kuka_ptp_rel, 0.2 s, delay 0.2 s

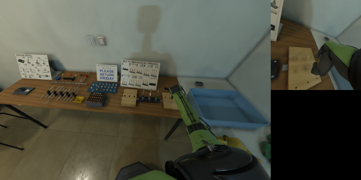R joints 19 35 78 -73 55, 542 -516 106, 4 -8 -100, 50 -86 9, 10, tips 17 29 106, 18 65 108, 7 43 74, -10 40 66. Torso joints 760. Base. Head -17 45. Camera 128 -24 737, 67 -20 -71, -29 -96 0

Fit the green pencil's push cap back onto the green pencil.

PTP_REL {A1 -0.51, A2 -0.48, A3 -1.79, A4 3.26, A5 -0.56}
GRIP(9.5)
